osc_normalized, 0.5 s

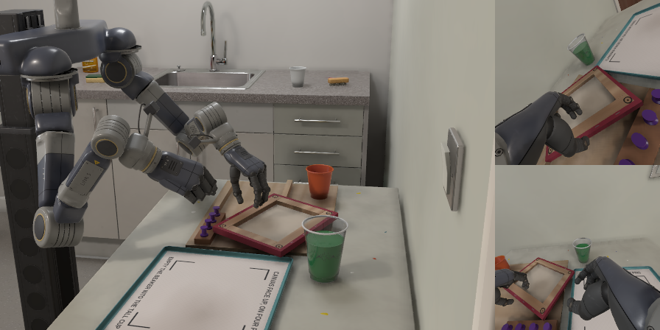R 463 -301 180, 19 64 -74, 96 -29 0, 17, tips 15 24 124, 15 69 125, 6 43 75, -10 40 66, -22 39 60. L 521 -73 69, 9 -2 -100, -89 45 -9, 42, tips 15 -18 125, 24 -75 126, 6 -75 126, -10 -40 66, -21 -39 59. Base. Camera 806 -1499 646, -19 93 -31, 98 19 -2

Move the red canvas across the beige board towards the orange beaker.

[0.000, 0.000, 0.000, 0.000, 0.000, 0.000, 0.64, 0.000, 0.000, 0.000, 0.000, 0.000, 0.000, 0.000, 0.000, 0.000, 0.000, 0.000, 0.000, 0.000, 0.000, 0.000, -0.007, 0.005, -0.159, 0.000, 0.000, 0.000, 0.13, 0.000, 0.000, 0.000, 0.000, 0.000, 0.000, 0.000, 0.000, 0.000, 0.000, 0.000, 0.000, 0.000, 0.000, 0.000, 0.000, 0.000, 0.000]
